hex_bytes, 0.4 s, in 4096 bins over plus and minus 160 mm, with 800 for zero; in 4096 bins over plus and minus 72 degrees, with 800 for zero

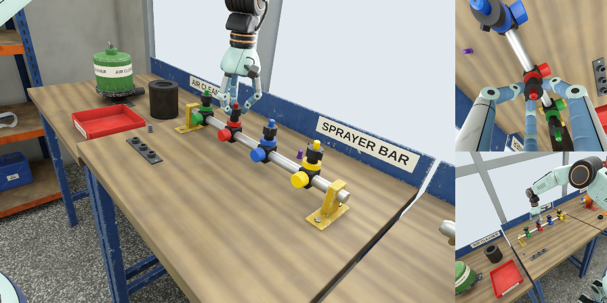R 42 263 684, 0 100 1, -96 0 26, 24, tips 0 -18 146, 24 11 146, -14 7 145. Base. Camera 395, 4 50 87, 100 -8 0

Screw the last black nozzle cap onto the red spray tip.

8018018037FD7FED0CEF5800800800800800800800800800800800800
